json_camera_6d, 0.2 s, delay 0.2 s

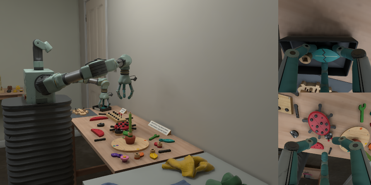R -97 28 1656, -1 99 16, 16 16 -97, 43, tips 0 -30 147, 26 14 147, -25 15 146. L -333 144 2323, -5 98 20, 96 10 -25, 47, tips 0 30 146, 27 -15 146, -29 -17 146. Base. Camera 549, 1 -99 -17
{"right": {"position": [-0.097, 0.028, 1.656], "rotation": [0.987, -0.017, 0.161, 0.161, 0.164, -0.973], "gripper": 0.043, "thumb": [0.000, -0.030, 0.147], "index": [0.026, 0.014, 0.147], "middle": [-0.025, 0.015, 0.146]}, "left": {"position": [-0.333, 0.144, 2.323], "rotation": [0.267, -0.181, 0.947, 0.963, 0.101, -0.252], "gripper": 0.047, "thumb": [0.000, 0.030, 0.146], "index": [0.027, -0.015, 0.146], "middle": [-0.029, -0.017, 0.146]}, "base": [0.000, 0.000, 0.000]}

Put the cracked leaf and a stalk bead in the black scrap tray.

{"right": {"position": [-0.097, 0.029, 1.656], "rotation": [0.987, -0.016, 0.161, 0.161, 0.164, -0.973], "gripper": 0.043, "thumb": [0.000, -0.029, 0.147], "index": [0.026, 0.015, 0.147], "middle": [-0.025, 0.014, 0.146]}, "left": {"position": [-0.333, 0.144, 2.323], "rotation": [0.269, -0.182, 0.946, 0.962, 0.102, -0.254], "gripper": 0.054, "thumb": [0.000, 0.034, 0.146], "index": [0.029, -0.017, 0.146], "middle": [-0.031, -0.018, 0.146]}, "base": [0.000, 0.000, 0.000]}
